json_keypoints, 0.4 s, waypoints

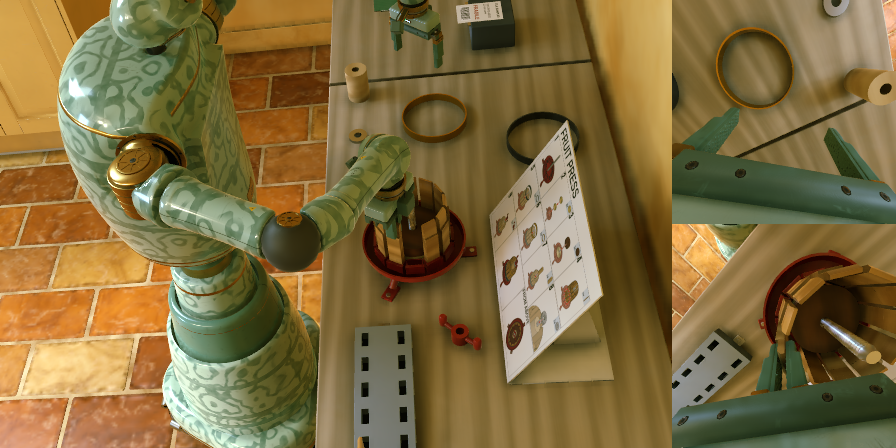R 455 -135 165, -1 5 -100, 45 89 4, 7. L 496 421 151, 0 0 -100, -79 62 0, 110. Base. Camera 602 -1290 1489, -15 66 -74, 99 7 -13
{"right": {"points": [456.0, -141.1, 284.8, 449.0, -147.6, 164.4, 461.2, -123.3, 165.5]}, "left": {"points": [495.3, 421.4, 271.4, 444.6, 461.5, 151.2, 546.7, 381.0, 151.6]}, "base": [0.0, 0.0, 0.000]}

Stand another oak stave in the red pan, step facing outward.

{"right": {"points": [454.8, -128.2, 279.7, 450.2, -138.2, 159.8, 459.3, -120.2, 159.6]}, "left": {"points": [495.0, 420.9, 272.0, 444.4, 460.9, 151.8, 546.5, 380.5, 152.2]}, "base": [0.0, -0.1, 0.000]}
